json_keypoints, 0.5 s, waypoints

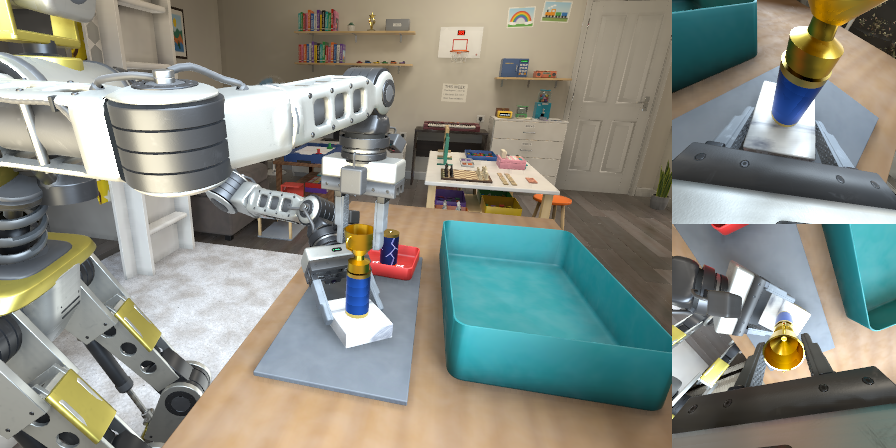R 515 -118 164, 0 0 -100, 87 -49 0, 47. L 511 -105 29, 26 -79 -56, -95 -32 0, 80. Base. Camera 434 -677 384, 7 94 -33, 100 -7 2
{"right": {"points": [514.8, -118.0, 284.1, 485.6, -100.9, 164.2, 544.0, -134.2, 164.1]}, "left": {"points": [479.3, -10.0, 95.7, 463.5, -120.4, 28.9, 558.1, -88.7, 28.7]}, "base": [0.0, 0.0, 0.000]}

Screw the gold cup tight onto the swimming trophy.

{"right": {"points": [514.6, -117.8, 284.2, 516.5, -89.0, 164.3, 513.4, -146.2, 164.2]}, "left": {"points": [479.2, -10.4, 96.0, 468.2, -118.8, 28.8, 553.0, -90.5, 28.7]}}
